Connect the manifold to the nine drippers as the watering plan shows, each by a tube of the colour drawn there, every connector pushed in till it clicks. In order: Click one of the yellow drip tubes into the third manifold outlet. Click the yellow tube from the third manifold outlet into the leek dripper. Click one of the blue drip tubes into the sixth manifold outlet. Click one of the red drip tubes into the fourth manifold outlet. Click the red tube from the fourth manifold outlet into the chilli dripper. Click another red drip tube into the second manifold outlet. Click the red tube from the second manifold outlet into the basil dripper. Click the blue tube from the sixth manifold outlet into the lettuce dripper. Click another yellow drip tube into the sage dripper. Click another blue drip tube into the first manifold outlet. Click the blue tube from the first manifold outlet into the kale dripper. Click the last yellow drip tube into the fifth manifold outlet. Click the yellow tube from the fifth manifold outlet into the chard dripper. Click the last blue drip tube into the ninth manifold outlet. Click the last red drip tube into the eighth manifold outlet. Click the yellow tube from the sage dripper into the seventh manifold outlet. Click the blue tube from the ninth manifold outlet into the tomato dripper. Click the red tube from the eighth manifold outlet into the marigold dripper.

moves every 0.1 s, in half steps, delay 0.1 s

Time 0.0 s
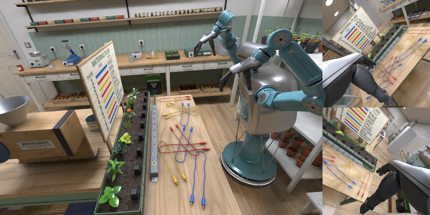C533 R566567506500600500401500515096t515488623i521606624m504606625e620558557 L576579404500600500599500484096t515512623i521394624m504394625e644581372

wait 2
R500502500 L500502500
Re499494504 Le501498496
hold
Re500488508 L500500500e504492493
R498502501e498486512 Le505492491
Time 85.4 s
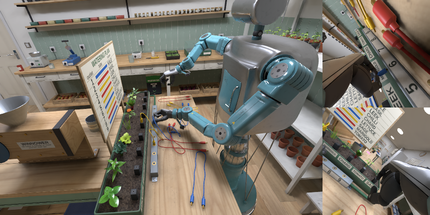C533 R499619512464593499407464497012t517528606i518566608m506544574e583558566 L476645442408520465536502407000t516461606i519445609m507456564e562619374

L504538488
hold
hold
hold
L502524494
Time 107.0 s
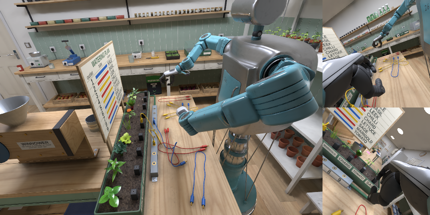C533 R499620512464593499407464497012t517528606i518566608m506544574e583558566 L523618401521587546541535416012t517472606i517434607m506457574e554541316

L501482530515484477500
L501478536519482469500
L498474540523478461500
L496468544526474455500
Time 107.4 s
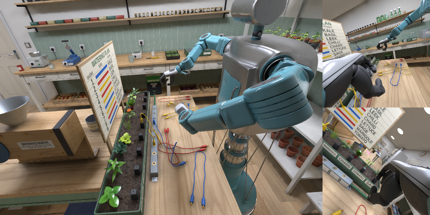C533 R499620512464593499407464497012t517528606i518566608m506544574e583558566 L523615408530577556556534424012t517472606i517434607m506457574e553544316

L494462546528472447500
L490458546532470439500e500540494
L486454544537468433500e500548496
L481450537539468425500e502548496
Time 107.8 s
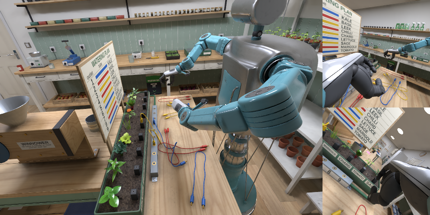C533 R499619512464593499407464497012t517528606i518566608m506544574e583558566 L522605418541549577580521444012t517472606i517434607m506457574e552550316

L475450531541470419500e502548498
L467450525545470412500e504550498
L461454517550470406500e508554498
L458460506552472400500e512556498
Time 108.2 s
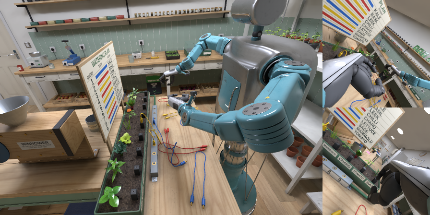C533 R499620512464593499407464497012t517528606i518566608m506544574e583558566 L517593426536498593591481464012t517472606i517434607m506457574e552560316

L454468496556474396500e516556497
L450478486558476390500e518556499
L449488478562478388500e522556497
L451500472566482386500e526556497
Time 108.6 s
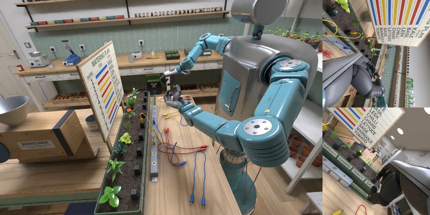C533 R499620512464593499407464497012t517528606i518566608m506544574e583558566 L505583426495447585562432461012t517472606i517434607m506457574e555572315

L457508470572484387500e528556501
L461512469578484393500e528558505
L461516469582480405500e528566513
L459522466579474417500e529574521
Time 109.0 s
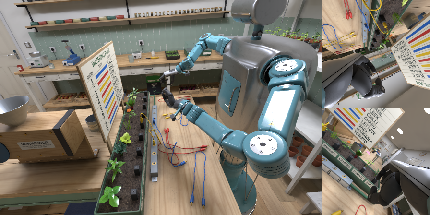C533 R499619512464593499407464497012t517528606i518566608m506544574e583558566 L493584418436440548508432427012t517473606i517434607m506457574e561584315

L462532459577470423500e535576527
L464544445577466425500e543574528
L465546429573462429500e547564524
L469540415568464437500e549552518
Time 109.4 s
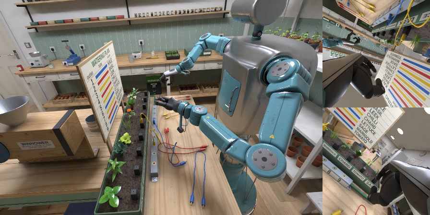C533 R499619512464593499407464497012t517528606i518566608m506544574e583558566 L484592407403475504500484401012t517473606i517434607m506457574e568599320

L477534407564466444500e550540510
L486532403560466450500e548532508
L496532406556468452500e548528508
L505534412554472456500e548524508
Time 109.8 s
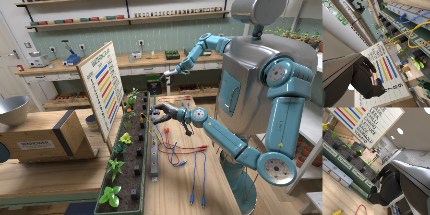C533 R499620512464593499407464497012t517528606i518566608m506544574e583558566 L478602386405523478528526407012t517473606i517434607m506457574e579608323

L515536419552474460500e550522506
L523534425549476462500e548518506
L531532431547478464500e548516506
L534528437543480468500e548512506
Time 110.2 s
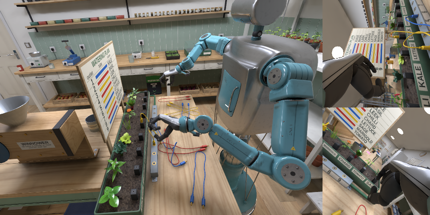C533 R499620512464593499407464497012t517528606i518566608m506544574e583558566 L482611368423560478555545429012t517473606i517434607m506457574e589612323

L536524443539482471500e546510504
L538520449537484475500e542508504
L538516457535486479500e540506504
L535512463531488481500e536504503
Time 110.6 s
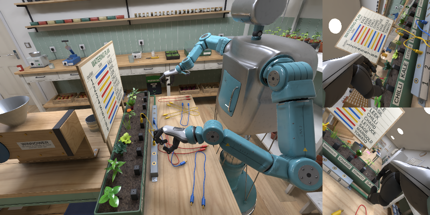C533 R499620512464593499407464497012t517528606i518566608m506544574e583558566 L491617357440580491573549452012t517473606i517434607m506457574e599614324

L535508467527490483500e532502503
L533506471523492487500e530500503
L527504477518494489500e526500501
L523502481516494491500e520498501
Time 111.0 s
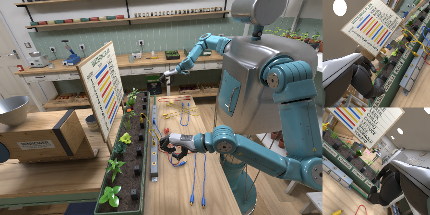C533 R499620512464593499407464497012t517528606i518566608m506544574e583558566 L499620350451587504582548468012t517473606i517434607m506457574e607615324

L519500485512496492500e516498501
L514500489508498494500e512500500
L510500492506498496500
hold
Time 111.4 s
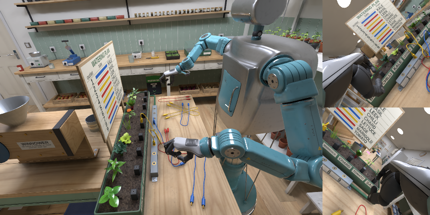C533 R499620512464593499407464497012t517528606i518566608m506544574e583558566 L503620347456589512586546476012t517473606i517434607m506457574e611615325

hold
hold
L505508514
L511516528498502500500
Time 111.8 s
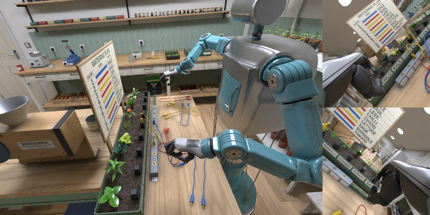C533 R499620512464593499407464497012t517528606i518566608m506544574e583558566 L504620347456589512586545476012t517473606i517434607m506457574e611615325

L516528543494514494500
L518538549490530490500
L516548551485546483500
L516554551481554481500
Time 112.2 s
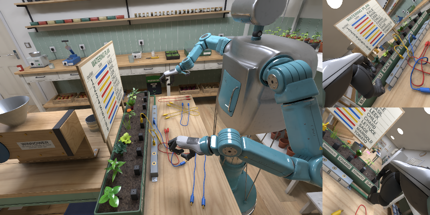C533 R499620512464593499407464497012t517528606i518566608m506544574e583558566 L508627356463592513583539461012t517473606i517434607m506457574e612614324

L514556545481558479500t500497499i500503499e445468462
L512556540481558477500t500499500i500501500e435478478
L511558536481558479500t500496499i500503499m500500499e428488493
L509562532481556479500t500500501i500499501m500500501
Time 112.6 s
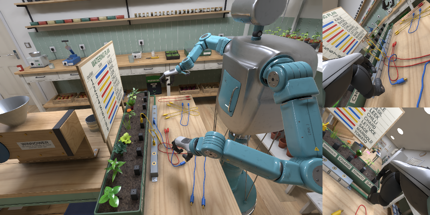C533 R499619512464593499407464497012t517528606i518566608m506544574e583558566 L511639365483598510563519425009t517471606i518436607m506457574e601608317

L507564526483552481500
L505560520485544483500
L504552512490530490500t500501500
L500540506494516494500
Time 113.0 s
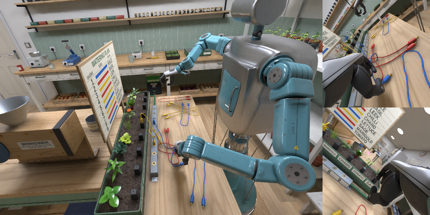C533 R499620512464593499407464497012t517528606i518566608m506544574e583558566 L513653370498600501534502406010t517471607i518435608m506457574e587608320

L500522502
hold
L500500500500500500500
hold
L500500500
L500506498
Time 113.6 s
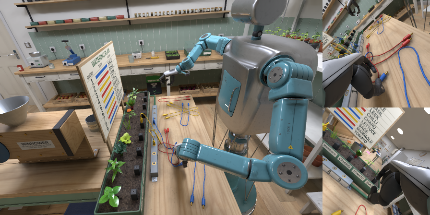C533 R499620512464593499407464497012t517528606i518566608m506544574e583558566 L513657371500600500530500405010t517471606i518435608m506457574e584609322

L500514498
L500524498
L500528500500502500500
L500526500
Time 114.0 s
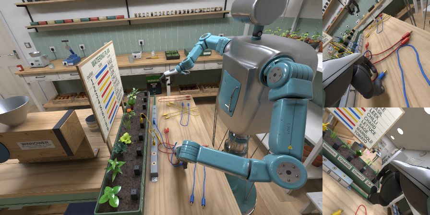C533 R499620512464593499407464497012t517528606i518566608m506544574e583558566 L513660370500600500530500405010t517471606i518435608m506457574e584610322

L500520500
hold
L500504500t500497500i500503500
L500500500t500495500i500505500
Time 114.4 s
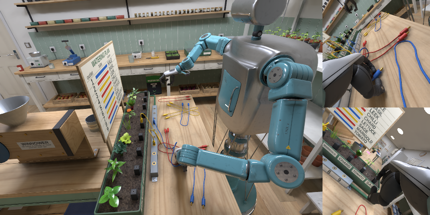C533 R499620512464593499407464497012t517528606i518566608m506544574e583558566 L513664370500600500529500404010t517471606i518435608m506457574e584611324

Li500505500
Li500505500
Li501506500
Lt501500499i501504498m500500499
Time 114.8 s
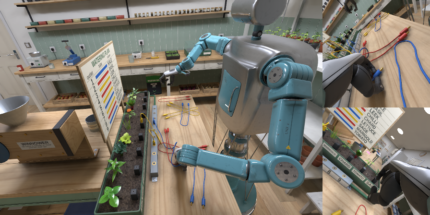C533 R499620512464593499407464497012t517528606i518566608m506544574e583558566 L513664370500600500529500404003t517467607i518439608m506457574e584611324

Lt501492495i502509494m500500497
Lt502484491i503514490
Lt502483490i503515490m500500497
Lt502482491i503517491m500500497
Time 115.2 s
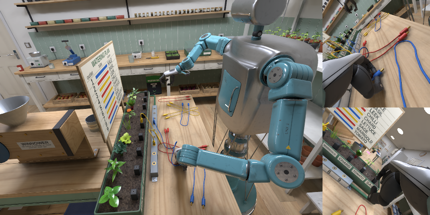C533 R499620512464593499407464497012t517528606i518566608m506544574e583558566 L513664370500600500529500404001t518466605i519443607m506457572e584611324

L502492502m500500497
L502476502500498496500i503517490m500500497
L502458508500494488500t503483490m500500497
L505448518499482470500
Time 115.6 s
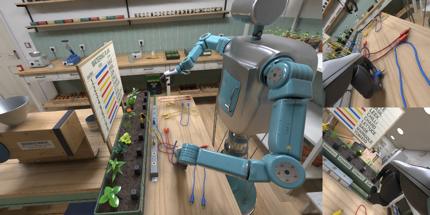C533 R499620512464593499407464497012t517528606i518566608m506544574e583558566 L514662370501600500530500404000t516465605i519443608m506457568e584611323

L513448535498472456500t504483490i503517488m500500497
L520456551494462450500
L530468565488454452500
L537484575482448459500m500499498
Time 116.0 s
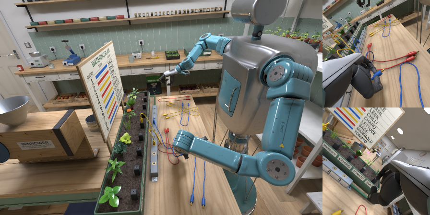C533 R499620512464593499407464497012t517528606i518566608m506544574e583558566 L518650379533594501549484414000t517465605i519443608m506457565e575610327

L543498584477444475500
L547510586474442497500e518538541
L547518584475444519500
L543522580481448537500
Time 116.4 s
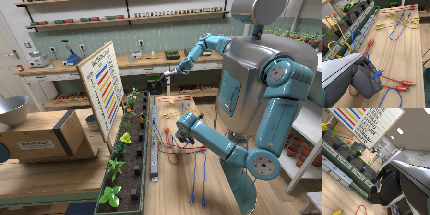C533 R499620512464593499407464497012t517528606i518566608m506544574e583558566 L528651397543590501575465445000t517465605i519443608m506456563e578617335

L539526574486452548500
L534528565492460550500
L526530555494470544500
L516528543497482530500
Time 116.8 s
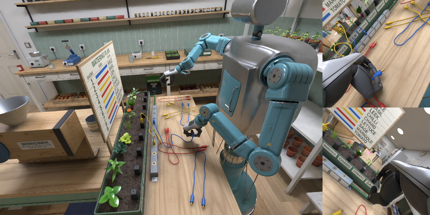C533 R499620512464593499407464497012t517528606i518566608m506544574e583558566 L535657412511599502596490475000t517465605i519443608m506456563e592626346

L509524534497492516500
L505518530500496508500
L503514530
L503510530
